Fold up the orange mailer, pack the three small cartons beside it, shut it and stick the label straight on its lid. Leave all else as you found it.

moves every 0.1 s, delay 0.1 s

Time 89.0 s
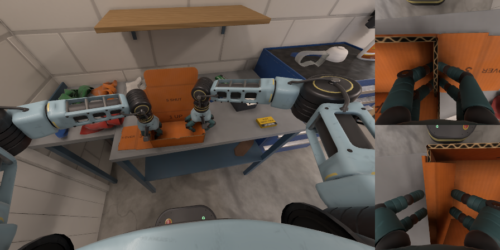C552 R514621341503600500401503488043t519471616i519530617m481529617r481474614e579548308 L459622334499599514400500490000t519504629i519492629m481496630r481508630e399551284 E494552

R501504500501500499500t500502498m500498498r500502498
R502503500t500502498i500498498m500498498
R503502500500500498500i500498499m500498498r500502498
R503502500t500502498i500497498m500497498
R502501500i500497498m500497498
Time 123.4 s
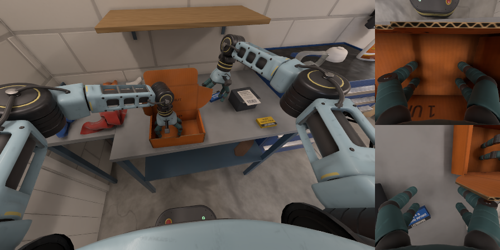C552 R531598372481597487403479486076t519454631i519546631m481546631r481454631e572546310 L478623337500600500401500487074t519545631i519455631m481456631r481545631e418546295 E494552

R501500474500501500500 Lt500497501
R499500473501501500500e529494489 Lm500495500
R496501473503501500500
R494501473505501501500
R493501472506501501500
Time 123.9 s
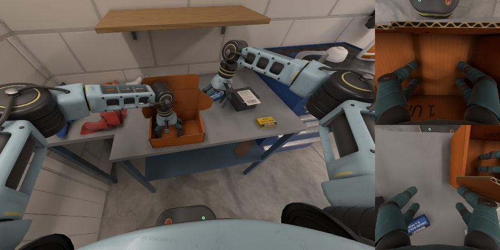C552 R530599360481598491403480488074t519454631i519544631m481546631r481454631e586544305 L478623337500600500401500487074t519545631i519455631m481456631r481545631e418546295 E494552

R492501472507501502500i500503499
R492502473508501502500
R489502476509501502500i500505499
R484502480509501501500
R478502487510502501500i500503500
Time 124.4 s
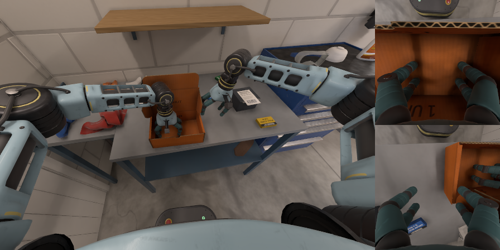C552 R526599349479598505403479487076t519454631i519546631m481546631r481454631e597544299 L478623337500600500401500487074t519545631i519455631m481456631r481545631e418546295 E494552

R475503494511502502500 Lm500494499
R474502501511502502500i500499501
R476502506510502501500m500505500
R483501507506501501500i500498500m500506500 L499512499500500500500i500496500m500501500
Rm500507500 Lm500504500
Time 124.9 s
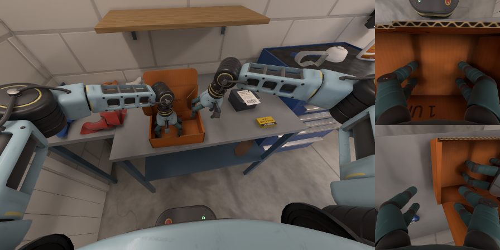C552 R516600348477595521403480487077t519454631i519547631m481542631r481454631e596543300 L478623337500600500401500487074t519546631i519456631m481450630r481545631e418546295 E494552

R503500498
R514500492499500500500m500507499 Li500496501m500503501
R523499490494499499500 Lm500503501
R530498493489498498500 Lt500497500m500503501
R534496491487497498500 Lm500504501
